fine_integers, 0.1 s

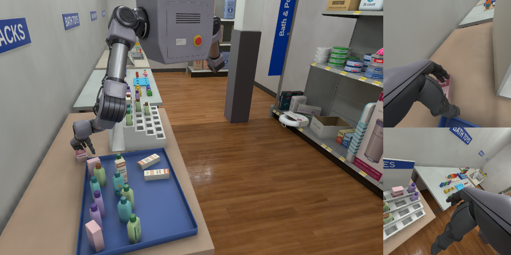R 432 -248 468, 0 0 -100, 100 0 0, 96, tips 15 -12 123, 26 105 124, 5 106 125, -16 106 122, -40 102 103. L 257 389 62, 8 -27 -96, -95 -30 0, 71, tips 15 -4 125, 24 -89 125, 5 -89 126, -11 -40 66, -27 -38 59. Base. Camera -920 644 742, 70 -57 -44, -62 -78 3
43250,-24839,46817,-22213,-22213,-2,9600,1502,-1204,12307,2592,10544,12443,500,10634,12532,-1610,10620,12174,-3973,10203,10318,25742,38874,6177,23802,-17476,3377,7082,1508,-363,12469,2438,-8946,12539,500,-8945,12552,-1133,-4041,6599,-2705,-3759,5907,0,0,0

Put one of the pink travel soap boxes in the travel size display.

43259,-24819,46806,-22211,-22212,-1,9600,1499,-1201,12307,2592,10539,12445,500,10631,12533,-1610,10615,12175,-3972,10200,10320,25846,39376,6069,25435,-15489,3536,7072,1527,-425,12471,2458,-8897,12534,500,-8885,12554,-1154,-4063,6540,-2708,-3758,5916,6,13,-1
